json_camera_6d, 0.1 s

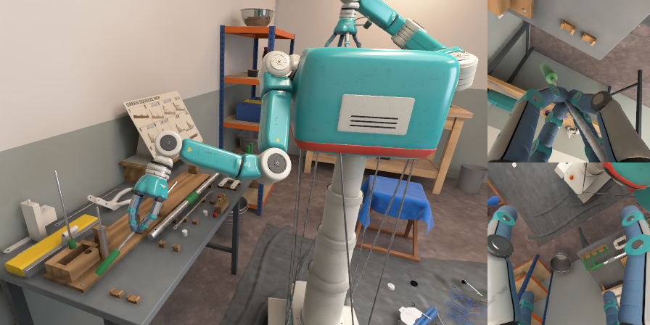R 383 -421 1102, -4 93 37, -99 -7 7, 126, tips 0 -73 123, 72 0 123, 0 72 123, -72 0 123. L -255 156 678, -28 94 -22, 51 34 79, 1, tips 0 7 123, 10 0 123, 0 -8 123, -6 0 122. Base. Camera 584, 4 -93 -37
{"right": {"position": [0.383, -0.421, 1.102], "rotation": [-0.092, 0.366, -0.926, -0.995, -0.072, 0.070], "gripper": 0.126, "thumb": [0.000, -0.073, 0.123], "index": [0.072, 0.000, 0.123], "middle": [0.000, 0.072, 0.123], "ring": [-0.072, 0.000, 0.123]}, "left": {"position": [-0.255, 0.156, 0.678], "rotation": [-0.814, -0.108, 0.570, 0.509, 0.337, 0.792], "gripper": 0.001, "thumb": [0.000, 0.007, 0.123], "index": [0.010, 0.000, 0.123], "middle": [0.000, -0.008, 0.123], "ring": [-0.006, 0.000, 0.122]}, "base": [0.000, 0.000, 0.000]}

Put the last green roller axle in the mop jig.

{"right": {"position": [0.383, -0.421, 1.102], "rotation": [-0.092, 0.366, -0.926, -0.995, -0.072, 0.070], "gripper": 0.126, "thumb": [0.000, -0.073, 0.123], "index": [0.072, 0.000, 0.123], "middle": [0.000, 0.072, 0.123], "ring": [-0.072, 0.000, 0.123]}, "left": {"position": [-0.262, 0.148, 0.669], "rotation": [-0.718, -0.078, 0.692, 0.634, 0.336, 0.696], "gripper": 0.000, "thumb": [0.000, 0.000, 0.119], "index": [-0.002, -0.003, 0.117], "middle": [-0.001, 0.006, 0.115], "ring": [0.004, 0.000, 0.117]}, "base": [0.000, 0.000, 0.000]}
